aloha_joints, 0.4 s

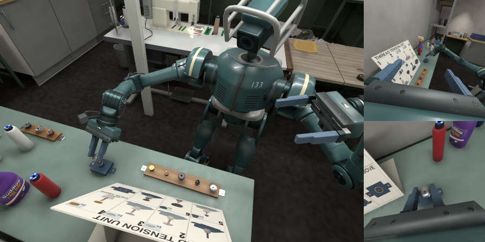R joints 59 56 -38 99 -127 78 29, 601 -357 934, 70 -1 -72, -2 -100 -1, 29. L joints 66 43 -4 118 -80 81 1, 398 159 1200, 45 -87 -20, -89 -44 -7, 110. Torso joints 259. Base. Camera 776 64 1509, -60 -30 -74, -46 89 2
[1.158, 0.751, -0.071, 2.063, -1.388, 1.406, 0.026, 1.00, 1.026, 0.975, -0.657, 1.721, -2.211, 1.368, 0.512, 0.27, 0.259, 0.000, 0.000, 0.000]

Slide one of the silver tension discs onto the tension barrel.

[1.157, 0.751, -0.071, 2.063, -1.388, 1.406, 0.025, 1.00, 1.005, 0.976, -0.661, 1.722, -2.222, 1.346, 0.517, 0.25, 0.259, 0.000, 0.000, 0.000]
